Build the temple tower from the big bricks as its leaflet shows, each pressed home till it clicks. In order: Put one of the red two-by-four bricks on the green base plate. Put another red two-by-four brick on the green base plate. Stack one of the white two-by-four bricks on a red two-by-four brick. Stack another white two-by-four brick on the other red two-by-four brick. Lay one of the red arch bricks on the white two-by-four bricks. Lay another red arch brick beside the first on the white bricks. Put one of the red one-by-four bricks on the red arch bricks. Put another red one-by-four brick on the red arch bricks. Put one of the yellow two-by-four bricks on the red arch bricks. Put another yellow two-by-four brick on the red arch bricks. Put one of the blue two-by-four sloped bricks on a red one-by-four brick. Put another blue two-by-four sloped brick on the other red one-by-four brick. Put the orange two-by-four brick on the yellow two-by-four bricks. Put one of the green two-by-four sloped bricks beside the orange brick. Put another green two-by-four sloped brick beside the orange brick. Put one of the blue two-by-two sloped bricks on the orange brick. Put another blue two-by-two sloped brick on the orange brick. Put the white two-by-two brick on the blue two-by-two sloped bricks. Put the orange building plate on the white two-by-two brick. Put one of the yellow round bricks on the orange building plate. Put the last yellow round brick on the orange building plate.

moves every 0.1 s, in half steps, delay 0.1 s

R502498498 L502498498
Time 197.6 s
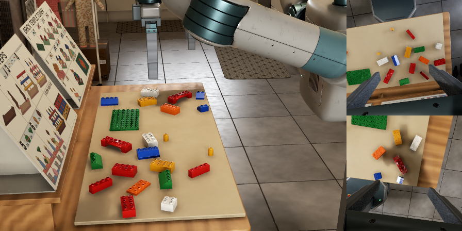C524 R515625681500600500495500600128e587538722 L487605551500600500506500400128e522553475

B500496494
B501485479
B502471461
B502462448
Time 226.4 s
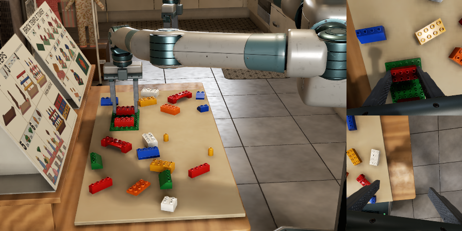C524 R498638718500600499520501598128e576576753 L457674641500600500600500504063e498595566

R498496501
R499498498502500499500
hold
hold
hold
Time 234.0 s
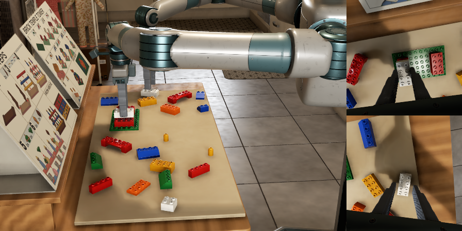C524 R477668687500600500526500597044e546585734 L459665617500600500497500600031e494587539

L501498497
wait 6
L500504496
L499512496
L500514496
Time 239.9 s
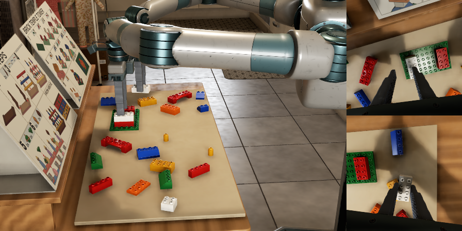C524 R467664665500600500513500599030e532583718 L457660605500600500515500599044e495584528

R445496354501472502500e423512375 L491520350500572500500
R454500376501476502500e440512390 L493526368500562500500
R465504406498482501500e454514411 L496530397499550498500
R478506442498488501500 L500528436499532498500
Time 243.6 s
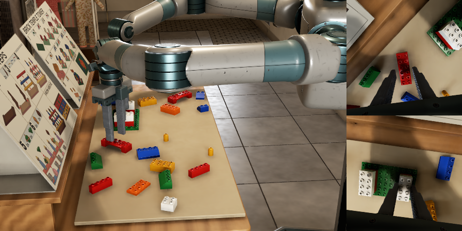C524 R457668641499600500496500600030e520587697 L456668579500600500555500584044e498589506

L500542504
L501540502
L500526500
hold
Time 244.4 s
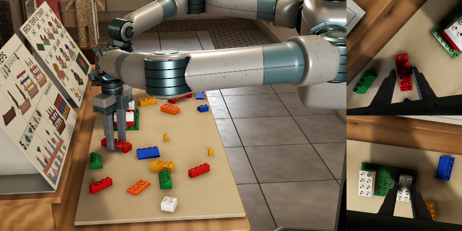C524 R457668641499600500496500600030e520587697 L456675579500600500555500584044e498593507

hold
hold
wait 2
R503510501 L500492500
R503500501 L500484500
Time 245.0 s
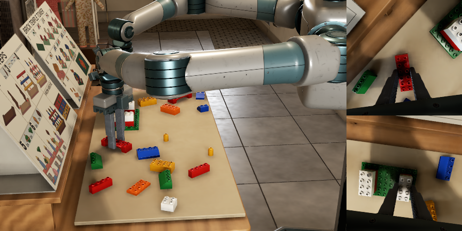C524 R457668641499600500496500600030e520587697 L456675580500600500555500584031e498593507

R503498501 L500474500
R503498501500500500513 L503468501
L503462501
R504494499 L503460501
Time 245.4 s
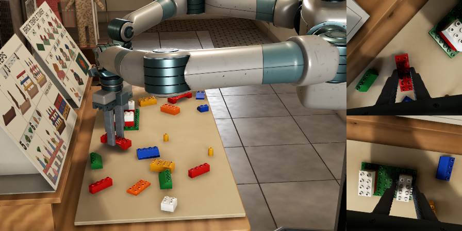C524 R457669641499600500496500600043e520587698 L456672580500600501555500584031e498591506

R504472500 L502458499
R507454502500502500500 L502458506500504500500
R520448514500510500500 L502460523499514498500
R540458526499520498540e519468533 L501462549499526498500
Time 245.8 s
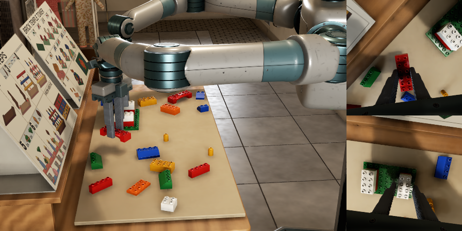C524 R458664641499600500496500600043e521585698 L455665580500600501556500583031e498588506

R569474547499534498540e535472564 L498464586498546501500
R595486565500548500540 L498468620499564503500
R615498579500558500528 L496476644501578502500
R623504584500564500500 L499486656501586502500
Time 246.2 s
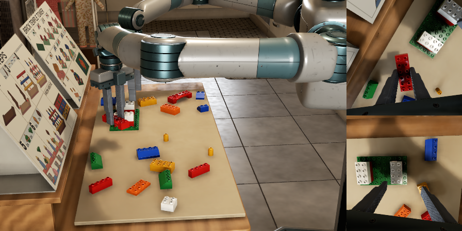C524 R470660650499600500520500598108e529579712 L455659596500600500579500562031e495585522

R626512585499566498500 L497494657500588500500
R628516585499566498500e586502604 L497500651501584502500
R626518585499566498500e590502599 L498502627501572502500
R622518580499562498500 L500506598503556501500
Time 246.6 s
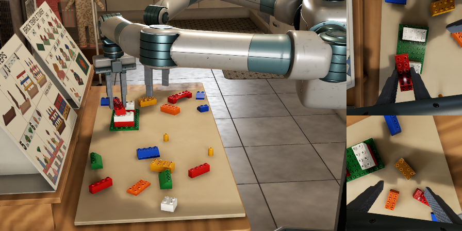C524 R490663664499600500553501585108e542579730 L454659621501600500598500520031e494587546

R604520568499552498500 L501506559503536501500
R580520549501540497500 L500506530
R549518529501526497500 L499504509
R526514514 L500502500
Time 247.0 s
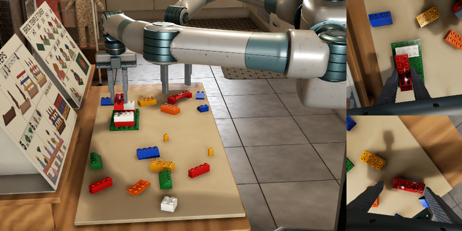C524 R504666674499600500573501568108e554581740 L454660629500600500600500504031e495588553

R512510504
hold
hold
hold
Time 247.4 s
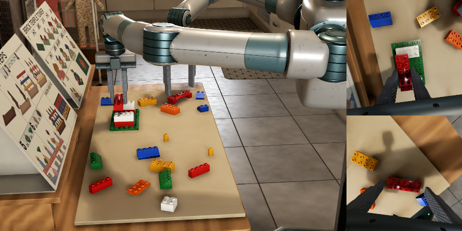C524 R505667674500600500575500567108e555581741 L454660629500600501600500504031e495588554

hold
hold
hold
R500496496 L502498495
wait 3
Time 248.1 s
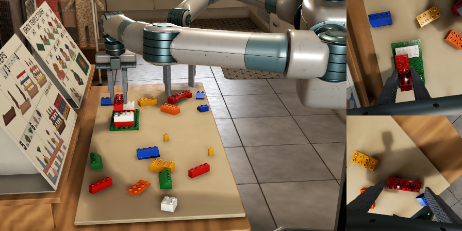C524 R505667674500600500574500567108e554581741 L454660628500600501600500504031e495588553

hold
L501504497
L501512497
L502514495
L502512495
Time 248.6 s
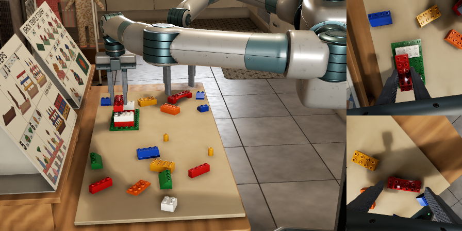C524 R505667674500600500574500567108e554581741 L454662628500600501600500504031e495589553

L505506496
L506502500
L503500503
L501502502
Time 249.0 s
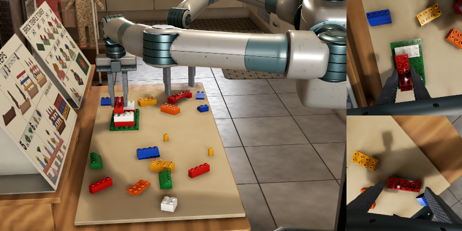C524 R505667674500600500574500567108e554581741 L454663628500600500600500504031e495590553

L497502499
L499504496
L500510496
L500518496
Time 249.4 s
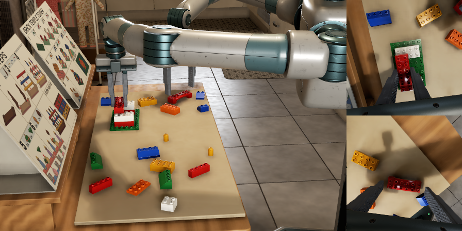C524 R505667674500600500574500567108e554581741 L454663629500600500600500504031e495590554

L501520497
L501520497
hold
hold
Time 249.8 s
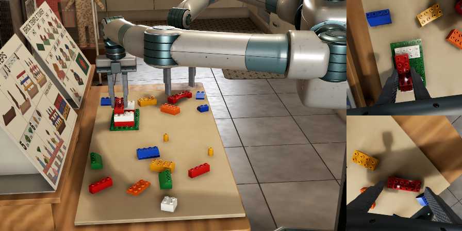C524 R505667674500600500574500567108e554581741 L454664629500600500600500504031e495590554

R499518498
R497534499500502500500
R498544501
R498540501
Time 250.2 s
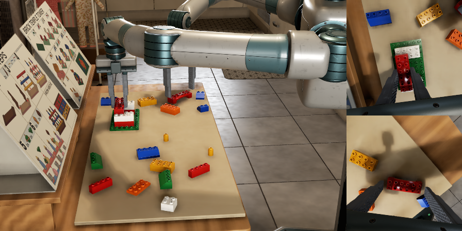C524 R505670674500600500575500566108e554583741 L454664629500600500600500504031e495591554

R499526498
R501514497
hold
hold
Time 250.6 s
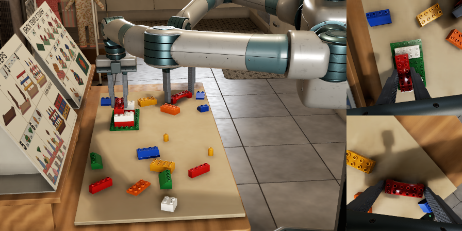C524 R505675674500600500575500566108e553586740 L454664629500600501600500504031e495591554

hold
R499498498500500500472
hold
hold
hold
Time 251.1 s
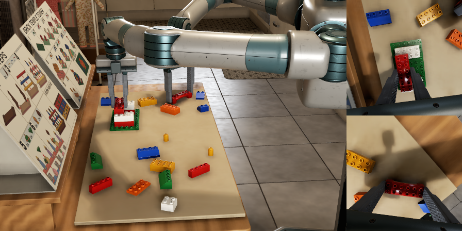C524 R505675674500600500575500566094e553586740 L454664629500600501600500504031e495591554

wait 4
R500500500
hold
hold
R500494500 L501508497
R500490500 L501500497
R499484498 L501498497
R501480497e499486498 L501498497500500500513
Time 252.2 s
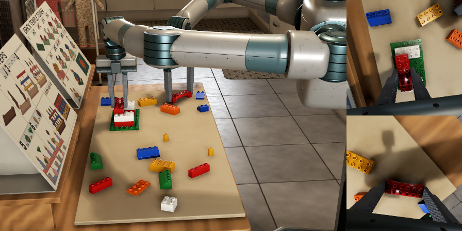C524 R505674675500600500575500566094e554586741 L454664629500600500600500504031e495590554

R501478497
R503476497 L503494497
R503476497 L505470496
R503474497 L506446493
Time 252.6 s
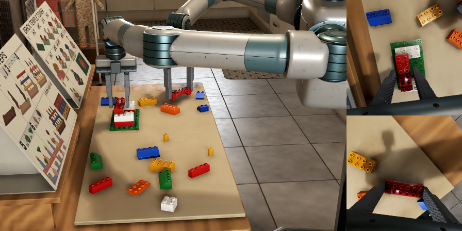C524 R505671674500600500575500566094e554583741 L454663628500600500600500504044e495590553

R501474497 L517440477500496500500
R498472494500498500500 L532450454500492500532
R485474482500490500500 L554470422500486500500e495474401
R469474463500480500500 L573484394500480500500e497476373
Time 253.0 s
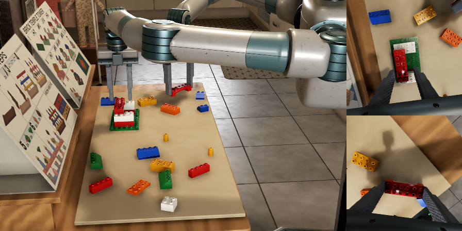C524 R504667674500600500575500567094e554582741 L457656625500600500600500507065e495586549

R443474434500464500500 L589496373500476500500
R420472410500452500500e410486414 L599506360499474498500
R402474393500442500500e399486397 L602512355499474498500
R395474385501436502500 L604516355501472497500
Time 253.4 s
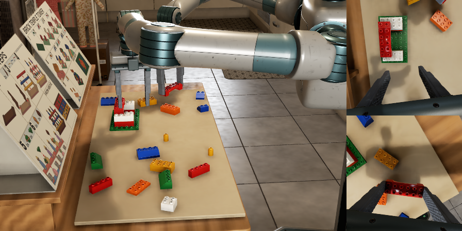C524 R495663664500600500560500580094e546580733 L470655605499600500598501519076e495582527

R392476382501434502500 L604520354501472497500
R392478382501434502500 L606522356499472498500
R394480382499436503500 L604524356499472496500
R398482389499438503500e428508369 L604524356499472496500
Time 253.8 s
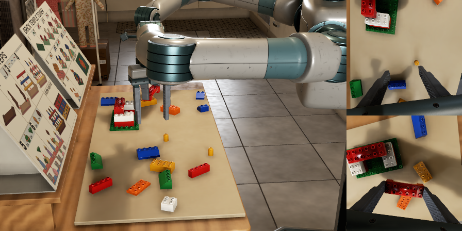C524 R475659643501600500524499597094e527579709 L488659580499600501593501536076e503583496

R415484404499446503500 L604524356499472496500
R434486426499458503500 L604524356499472498500e584516364
R460488455500474504500 L604524361499472498500
R479490478 L600524367497474499500
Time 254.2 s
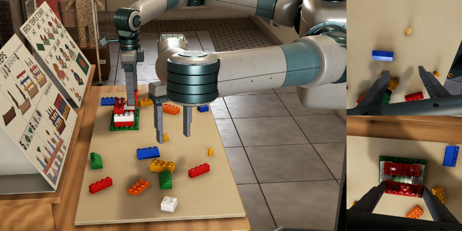C524 R463657630501600500498500600094e519579694 L503663557499600501587500550076e515585473

L585522389497478499500
L567520415497484499500
L542518448499490498500
L522514473
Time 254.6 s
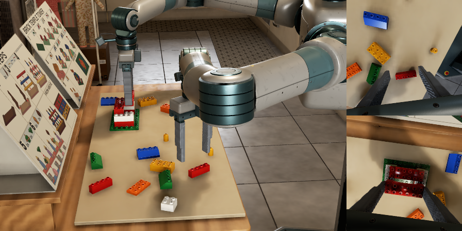C524 R462657629499600500496500600094e519579692 L515666541499600500581500558076e529589458

L509510490
hold
hold
L503498501
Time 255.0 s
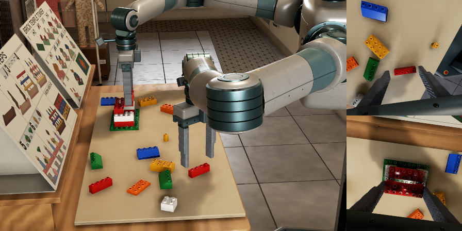C524 R462657629499600500496500600094e519579692 L516668540500600500581500559076e530590457

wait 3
R503498503
R504498505 L502498506
hold
R504496505 L502498506
hold
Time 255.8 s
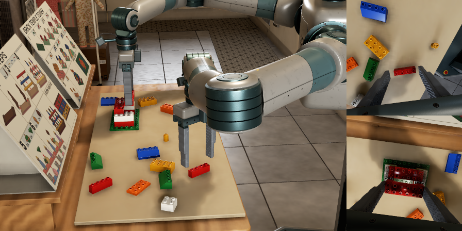C524 R462657629499600500496500600094e519579693 L516668540500600500581500559076e530590457

hold
R503498501
hold
R503502501
R502516499499500498500
R500526500
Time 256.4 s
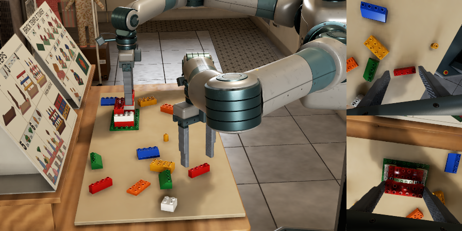C524 R462657629499600500496500600094e519579693 L516668540500600500581500559076e530590457

R501532502
R499528503
R501520504
R501514502
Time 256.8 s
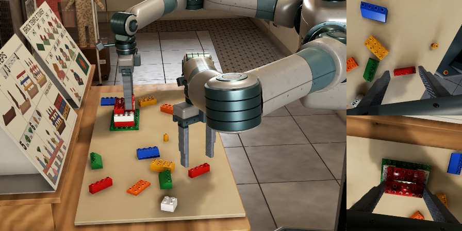C524 R462661629500600500496500600094e519582692 L516668540500600500581500559076e530590457

R501506497
R500502496
R500504500
R501506504
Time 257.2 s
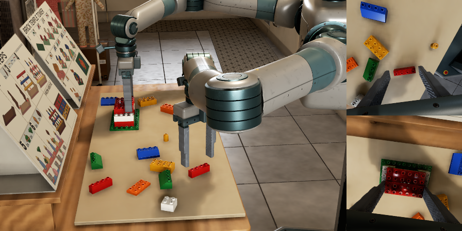C524 R462663629500600500496500600094e518583692 L516667540500600500581500559076e529590457

R501514504
R503518503
R503520503
hold
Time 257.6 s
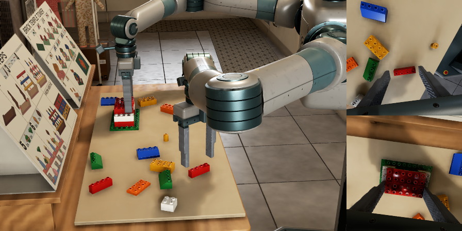C524 R462664629500600500496500600094e518584692 L516667540500600500581500559076e529590457

hold
L501516502
L503534501
L503544501
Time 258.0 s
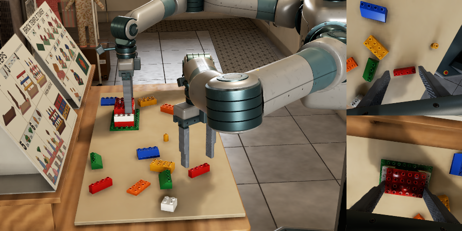C524 R462664629500600500496500600094e518584692 L516670540500600500581500559076e529591458

L503540501e495516504
L503526501
hold
L501504502
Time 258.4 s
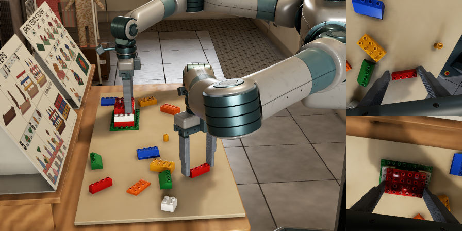C524 R462664629500600500496500600094e518584692 L516675540500600500581500559076e529593458

hold
hold
L501498502500500500472
hold
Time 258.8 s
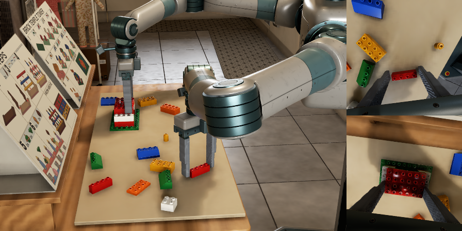C524 R462664629500600500496500600094e518584692 L516675540500600500581500559076e529593458

hold
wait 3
R503506501 L501490502
R503500501 L501478502
L501466502
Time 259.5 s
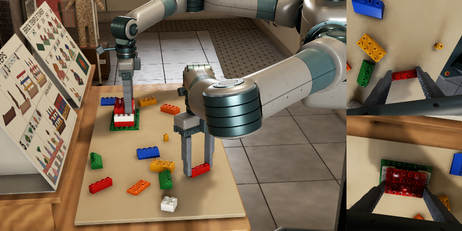C524 R462664629500600500496500600094e518584692 L516675540500600500581500559063e529593458

R503500501500500500513 L498460505
L489456523498504501500
R503494501 L476454545498508501500
R503472503 L457456580498512501500
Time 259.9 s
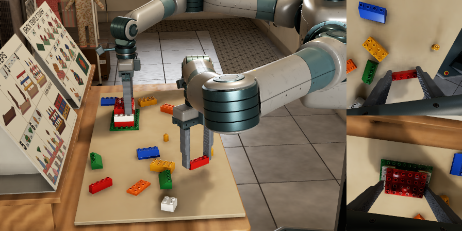C524 R462664629500600500496500600107e518584692 L515669542500600500581500558063e529590458

R505450507500498500500 L441460612500518500500e410468606
R513444523500494500500e511468517 L428466634500520500500
R525454544500490500460e518472538 L424468646500524500500
R545472575500486500460e534482573 L421470649500524500500
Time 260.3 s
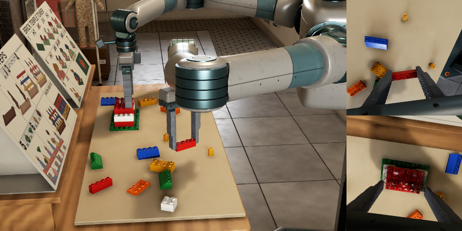C524 R463657631500600500494500600093e520580695 L504662561500600499587500549063e512584479

R560486604500480500460e548492600 L420472652503524501500
R572498625500476500476e564498619 L418474652503524501500
R578504633499472498500e574504624 L418476652503524501500
R581510636499472498500e582510623 L417478650501524502500
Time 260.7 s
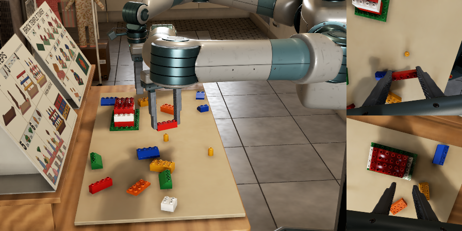C524 R471656646499600500483500599044e526578708 L492659582501600499592499539063e503582496

R582514638499472498500e590516620 L419478650501524504500
R579516637500472500500e593514611 L419482648501524504500
R576518630502474499500 L419484648501524504500
R564518608502478499500 L416488647503524501500
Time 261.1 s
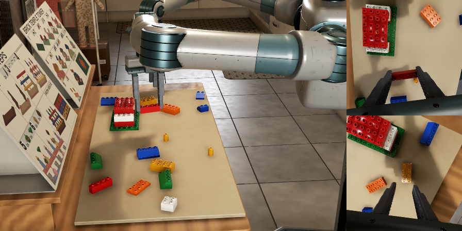C524 R485658671499600500467500594044e545580732 L477655610501600499597499524063e495581527

R550518584501482497500 L416492647503524501500
R532516550 L417498642503524501500
R518512525 L421500636501522504500
L433504613501518504500
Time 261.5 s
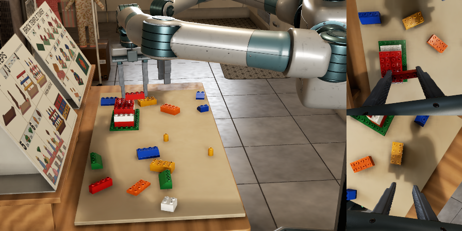C524 R491661682500600500459500591044e553582740 L464654633502600500599498511063e496583554

R504502500 L449506585501514504500
L468512551501510504500
L483514523
hold
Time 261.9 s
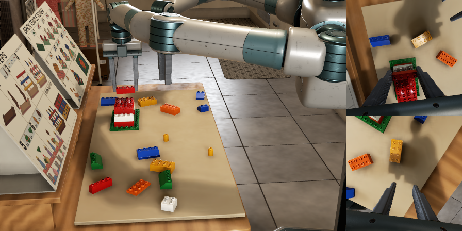C524 R492662683501600500459500591044e553583740 L458656645501600500600499505063e499585569

L497506499
hold
hold
hold
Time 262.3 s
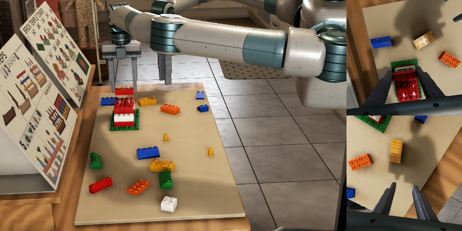C524 R491662683501600500459500591044e553583740 L457657645500600500600500504063e499587571

L503498497
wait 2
R502498495
R502498493
hold
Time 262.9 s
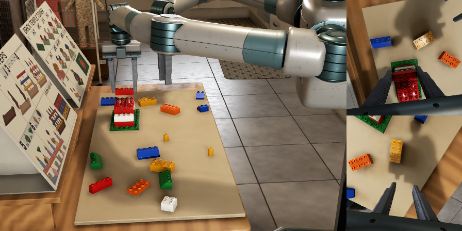C524 R492662682501600500459500591044e553583740 L457657645500600500600500504063e499587571

hold
hold
hold
L503510497
L504524494
